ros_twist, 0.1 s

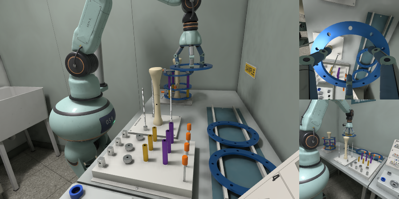R 500 68 237, 1 1 -100, 93 -36 1, 105, tips 0 -58 147, 53 31 151, -54 31 150. Base. Camera 544 -685 349, -29 90 -33, 96 29 -6

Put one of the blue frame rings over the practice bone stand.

twist: {linear: {x: -0.186, y: -0.094, z: 0.102}, angular: {x: 0.02, y: -0.01, z: -0.22}}
gripper: {position: 0.142}
thumb: {thumb_x: 0.000, thumb_y: 0.000, thumb_z: 0.000}
index: {index_x: 0.000, index_y: 0.000, index_z: 0.000}
middle: {middle_x: 0.000, middle_y: 0.000, middle_z: 0.000}
cmd_vel: {linear: {x: 0.000, y: 0.000}, angular: {z: 0.00}}
